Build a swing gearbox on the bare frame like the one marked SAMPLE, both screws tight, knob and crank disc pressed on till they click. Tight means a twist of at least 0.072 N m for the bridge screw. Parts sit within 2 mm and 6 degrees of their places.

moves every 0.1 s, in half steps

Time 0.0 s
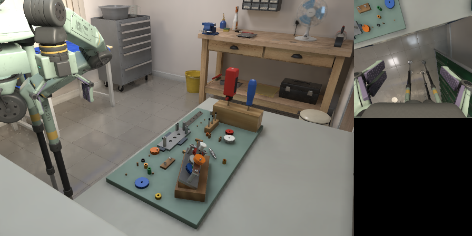C528 R425578412500600500426500432120e426559491

hold
E510503
E533511
E567523
E600534
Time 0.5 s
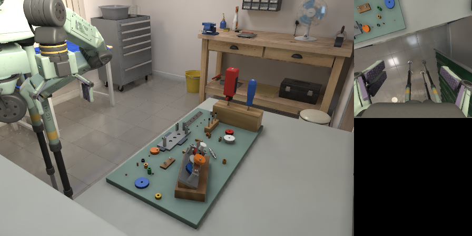C528 R425578412500600500426500432120e426559491

E623542
E630545
E622542
E597533
E560520
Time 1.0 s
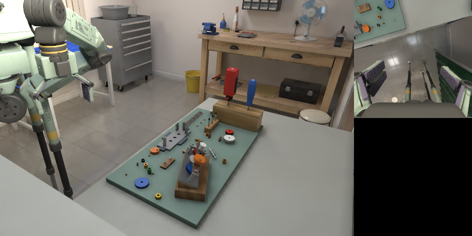C528 R425578412500600500426500432120e426559491

hold
hold
hold
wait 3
E499500
E485499
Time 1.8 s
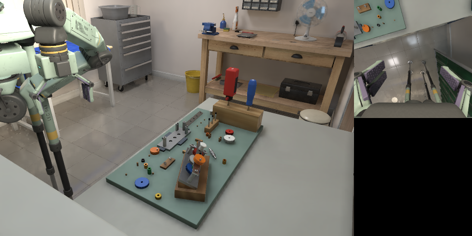C528 R425578412500600500426500432120e426559491

E456495
E421491
E392488
E377486
E380487
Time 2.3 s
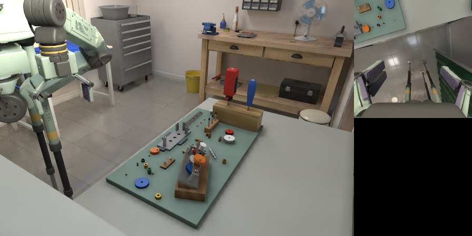C528 R425578412500600500426500432120e426559491

E399489
E434492
hold
hold
hold
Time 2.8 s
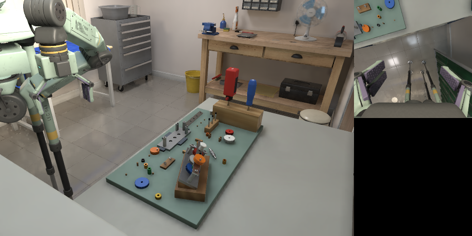C528 R425578412500600500426500432120e426559491

hold
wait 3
B505502503
B514507510
B526514518
B537521525
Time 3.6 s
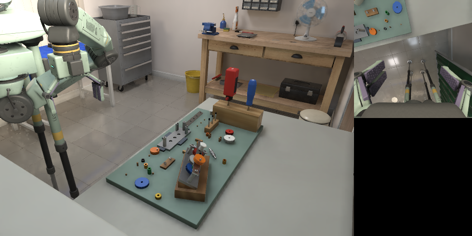C528 R436577413500600500429500430120e432559492

B546525531
B552529536
B554530538
B555531539
B554530538
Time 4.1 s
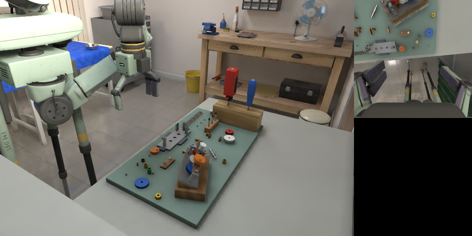C528 R478578421500600500439500421120e462559499

B550528535
B542524529
B533518523
B523512516
B511506508
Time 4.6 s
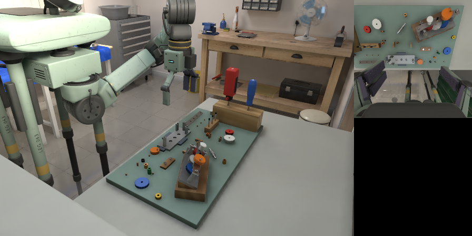C528 R505578430500600500446500416120e484559507

hold
hold
hold
hold
hold
hold
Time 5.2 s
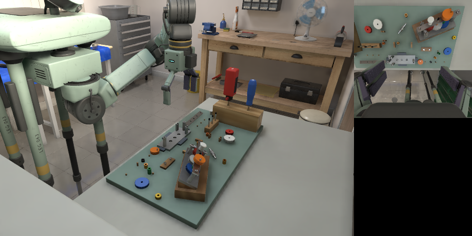C528 R504578430500600500446500416120e485559507

E499500
E487501
E461502
E431503
E412503
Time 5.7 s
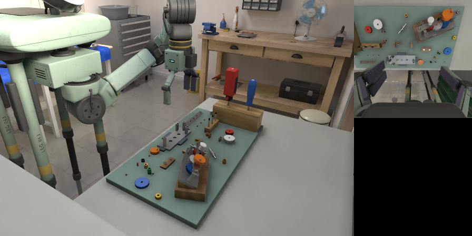C528 R505578430500600500446500416120e485559507

E413503
E435502
hold
hold
hold
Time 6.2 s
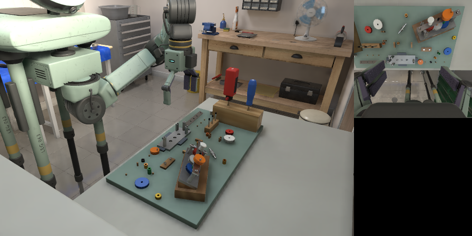C528 R505578430500600500446500416120e485559507

hold
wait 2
R515500494500500500460
R531502487500500500460
R552518479500500500460
R567532473500500500460
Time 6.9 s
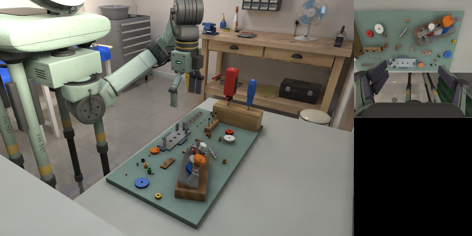C528 R511579428500600500446500416109e488560504

R578542468500500500460e531516466
R581544467499500498460e529514464
R586546467499500498460e532520461
R584548468499500498460e533524458
R576554469499500498460e520510466
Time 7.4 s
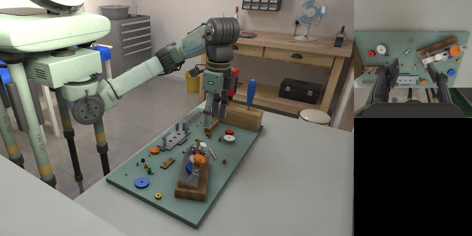C528 R532590419499600500446500416064e496565494

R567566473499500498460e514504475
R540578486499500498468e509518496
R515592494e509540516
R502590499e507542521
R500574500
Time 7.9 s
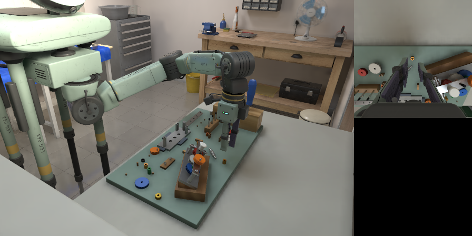C528 R541611416499600500446499416023e499572492

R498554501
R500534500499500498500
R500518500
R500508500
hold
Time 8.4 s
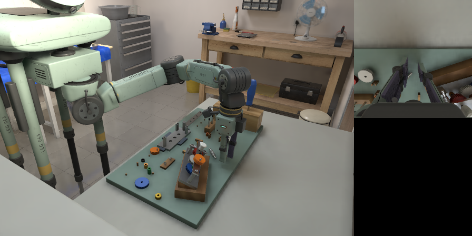C528 R541620415500600500446500416023e500576494

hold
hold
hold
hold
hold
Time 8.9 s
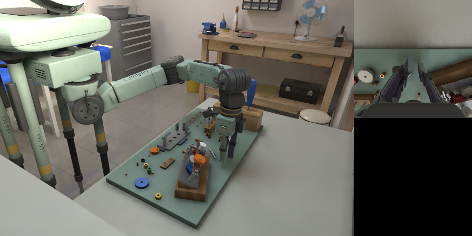C528 R541620416500600500446500416023e500576494

hold
R500480500
R500456500500502500500
R498428501500506500500e493462488
R496412500500506500500e491454484
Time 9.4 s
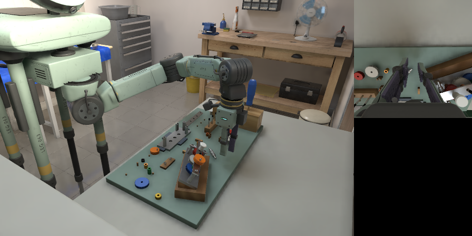C528 R541612416500600499445500417023e499572493

R480404499500506500500e489452485
R461410494500508500500e485454491
R432440491500508500500e483466505
R405476489501506502500e482482520
R395506491501506502500e485494526
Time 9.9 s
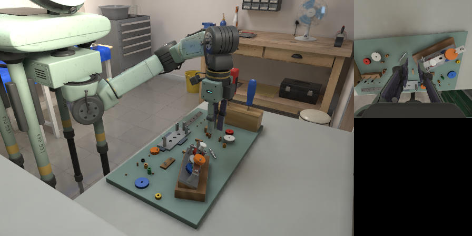C528 R527593414500600499440500420023e495562493

R394522489501506502500e486500525
R394530489501508502500e489504522
R394530489501508502500e493502516
R394530489501506502500e496500510
R391534488499506503500e498500505
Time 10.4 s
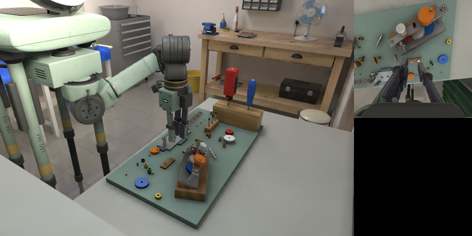C528 R499600411501600500435501424023e492562498

R399546490499506503500e501504502
R412556491499508503500e506508498
R437566494499508503500
R459570495499506503500
R480556498499506503500
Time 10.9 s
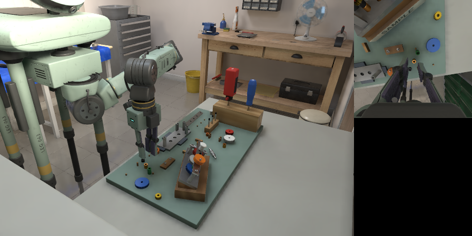C528 R479615409501600500430501428023e494564498

R493538499
R500520500
R500510500500502500500
hold
hold
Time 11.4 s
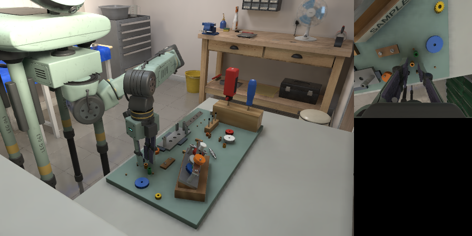C528 R478620409500600500428500430023e495567498

hold
R501506502
R501512502
R500514500
R500514500
R500510500
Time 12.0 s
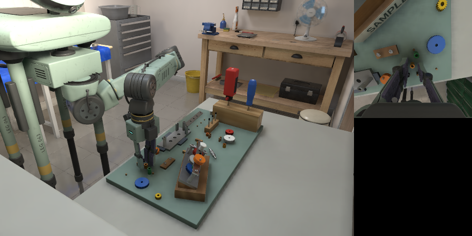C528 R479623409500600500428500430023e496568498

hold
R500502500
R500502500500500500477
hold
hold
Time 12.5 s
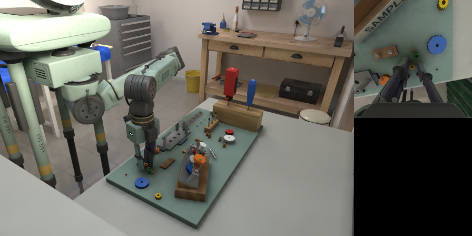C528 R479624409500600500428500430020e496569498

hold
hold
hold
hold
hold
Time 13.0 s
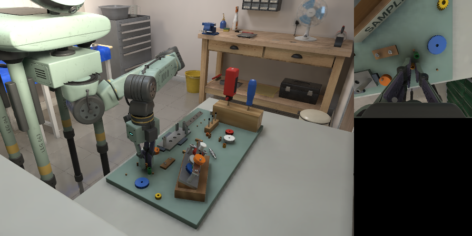C528 R479624409500600500428500430009e496569498

hold
hold
R506486510e490494513
R512474525e480494530
R523468547
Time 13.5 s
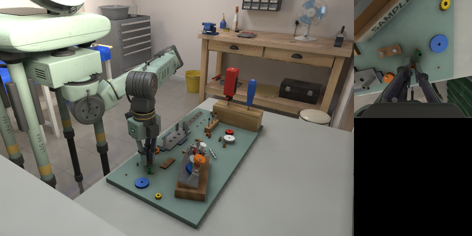C528 R480621412500600500428500430008e494568501

R533468564
R539468575
R542466580e450516568
R542466580e433486564
R542468580e433486558
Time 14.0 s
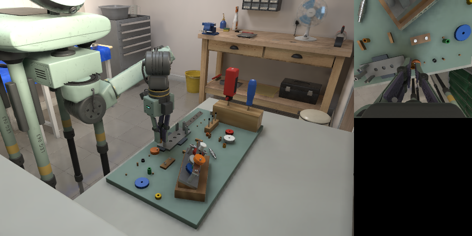C528 R490612431500600499428499430008e481572519

R540482577e441498550
R536504567e442496543
R521534541e461500527
R506556515e486516514
R500552500e500520506
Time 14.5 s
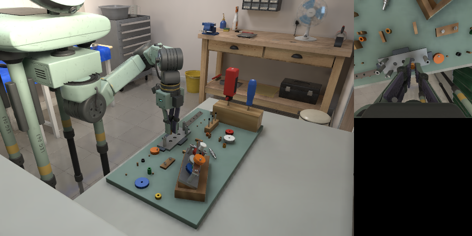C528 R497616445500600500428500430008e469573529

R499534498
R500516500
R500508500
hold
hold
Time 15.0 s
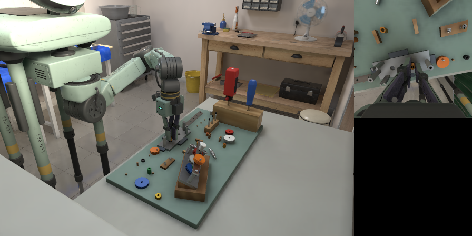C528 R497621445500600500428500430008e469575530

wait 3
R500502500499500498500
R500504500498500496500
R500506500498500496500
R500506500
R500506500
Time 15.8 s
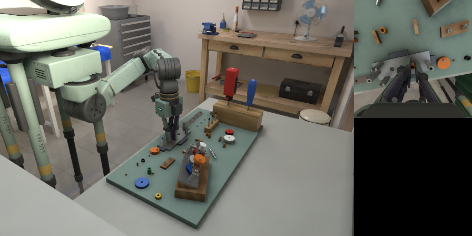C528 R497622445502600499428501430008e469576530

R500506500
R500506500501500502500
R500506500502500504500
R500504500502500504500
hold
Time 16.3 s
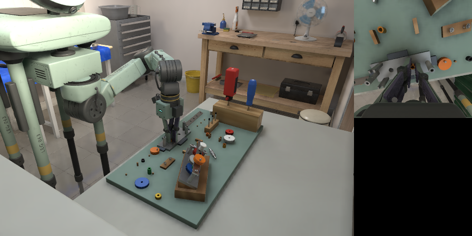C528 R497623445500600500428500430008e470576530

hold
R500502500500500500510
R500502500500500500509
hold
hold
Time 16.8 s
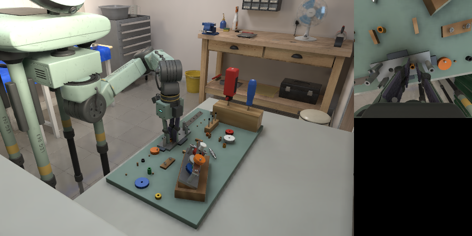C528 R497623445500600500428500430017e470576530

hold
hold
R513488499500514500500
R529476497500528500506
R559476491500544500500e525486477
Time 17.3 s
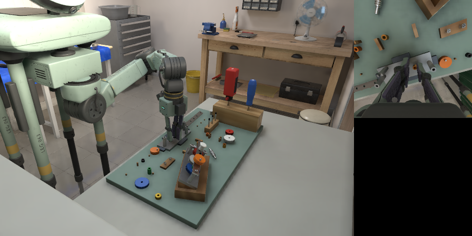C528 R501620444500600500419500441020e472577529

R583484487500556500500e532478467
R601492487500560500500e545496462
R607498486499560498500e554516458
R608502484499560498500e549506456
R608502484501562497500e543490452
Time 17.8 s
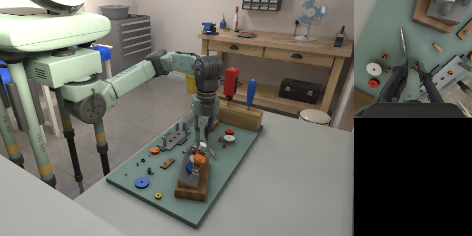C528 R528619440499600500400499492023e483576518

R594502487501560497500e538496456
R582502490499558498500e536510461
R560506493499550498500e525514472
R539506495500540496500
R518506497500524496500
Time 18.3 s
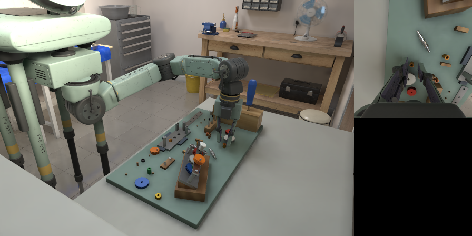C528 R545620438499600500407499537023e492577509

R506504498499512498500
hold
hold
hold
R501506502
R501512502
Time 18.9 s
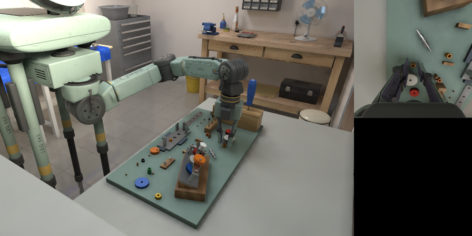C528 R545621438500600500408500539023e492578509

R499514503
R499514503
R499510503
R501506502
hold
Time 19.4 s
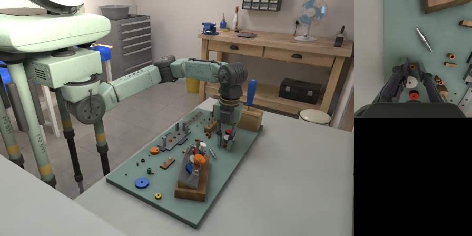C528 R545624439500600500408500539023e492580510

hold
R500500500500500500477
hold
hold
hold
hold
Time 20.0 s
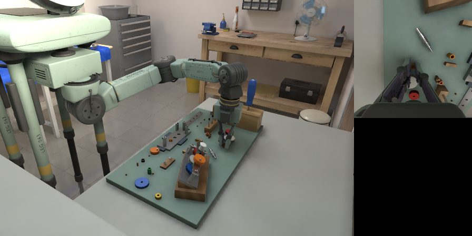C528 R545624439500600500408500539009e492580510

hold
hold
hold
hold
hold
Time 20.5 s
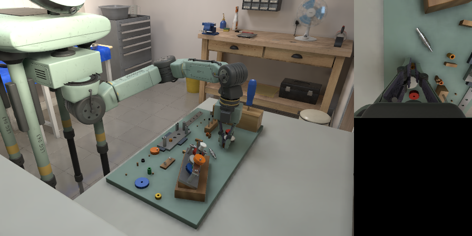C528 R545624439500600500408500539008e492580510

R488486503
R474474506
R448474515e473482528
R423484523e456482546
R409492526e441468552
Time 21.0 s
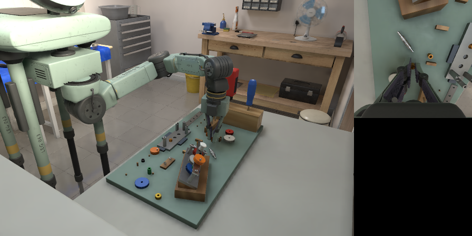C528 R532619442501600500408501539008e486577516

R403498527e434464551
R398502527e436482550
R398504527e440500548
R408504525e446504542
R424504520e455506533
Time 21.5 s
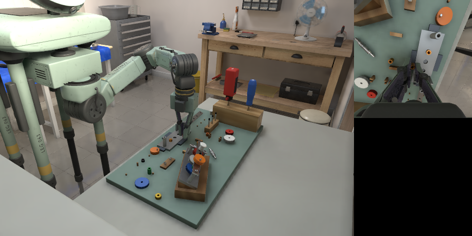C528 R507620449501600500408501539008e470573529

R446506516e468506522
R465506510
R484506504
R494504502
hold
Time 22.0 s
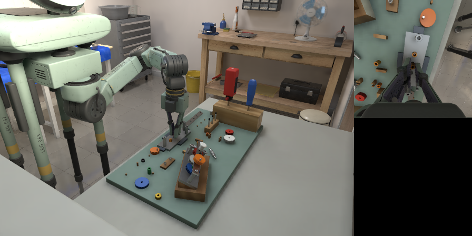C528 R501621451500600500408500539008e464574532

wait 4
R500502500
R500504500497500499500
R500506500
R500506500498500501500
R500506500
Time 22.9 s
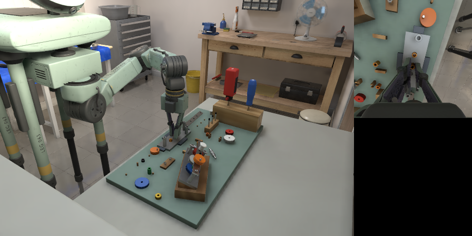C528 R501622451500600499408501539008e464576533

R500506500
R500506500502500499500
R500506500
R500504500502500499500
hold
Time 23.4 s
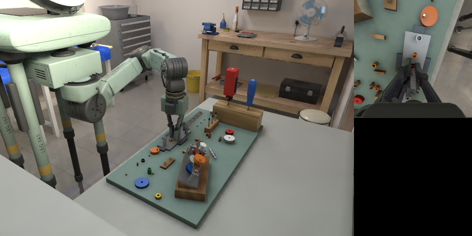C528 R501623451500600499408500539008e464576533

hold
R500500500501500502510
R500500500501500502509
R500502500500500500500
hold
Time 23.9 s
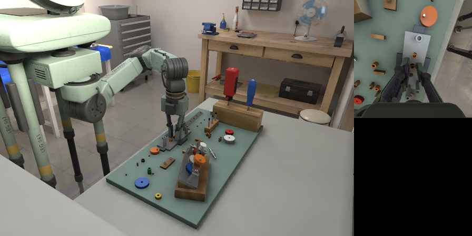C528 R501623451500600500408500539017e465576533

hold
hold
R509486496500508500500
R523474488500516500506
R549476478500524500500e542490470
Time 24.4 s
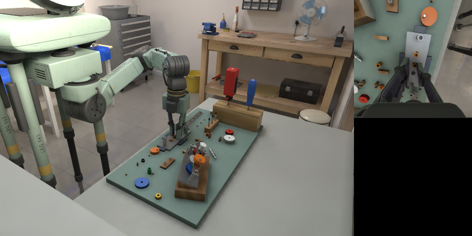C528 R503621450500600500410500544018e467575531

R571486469500530500500e557494459
R575496467500532500500e560504456
R568502470500532500500e551510462
R551506477499528498500e536510472
R533508484499522498500
